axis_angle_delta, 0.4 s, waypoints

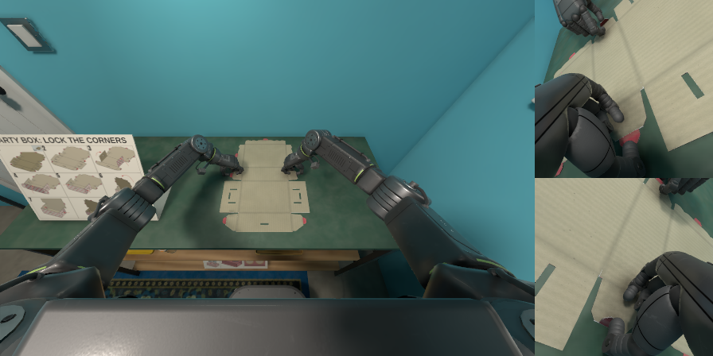R 581 -109 3, -3 -19 -98, 17 97 -20, 13, tips 14 21 91, 14 57 92, 5 37 62, -8 34 55, -18 33 50. L 580 145 -2, 1 -4 -100, -17 98 -4, 14, tips 14 -21 90, 14 -57 91, 5 -37 63, -9 -34 56, -18 -33 50. Base. Head 0 54. Camera 125 1 605, 59 0 -81, 0 -100 0

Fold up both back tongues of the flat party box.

right position: -0.1 -0.1 -0.6; rotation: -0.88 0.46 0.07 0.6; gripper: 1.7; thumb: 0.0 0.1 0.0; index: -0.1 0.8 0.3; middle: 0.1 -0.1 0.1; ring: 0.0 0.0 0.0; little: -0.1 0.0 0.0
left position: 0.0 -0.1 -0.1; rotation: 0.98 0.19 0.00 9.4; gripper: 1.2; thumb: 0.1 -0.2 0.0; index: 0.0 -0.1 0.1; middle: 0.0 0.0 0.0; ring: 0.0 0.0 0.0; little: 0.0 0.0 0.1
base: 0.0 0.0 0.0
head: 0.0 -0.1
